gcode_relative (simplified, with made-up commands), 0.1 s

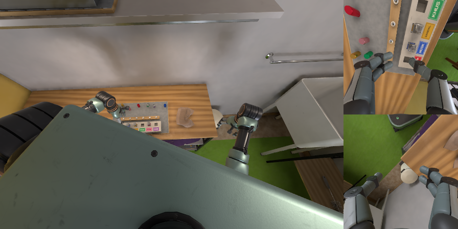R 453 -206 163, 0 0 -100, 32 95 0, 80, tips 0 -49 146, 12 48 146, -12 48 146. L 289 459 115, 0 0 -100, -84 -55 0, 33, tips 0 26 145, 12 -25 146, -12 -25 146. Base. Head 22 64. Camera 107 24 865, 40 16 -90, 37 -93 0

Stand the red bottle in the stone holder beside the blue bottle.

T1 G91 G1 X0.0 Y0.0 Z0.0 A0.0 B0.0 C0.0 S80.3
T2 G91 G1 X10.9 Y21.0 Z-0.1 A0.1 B-0.2 C5.1 S33.5
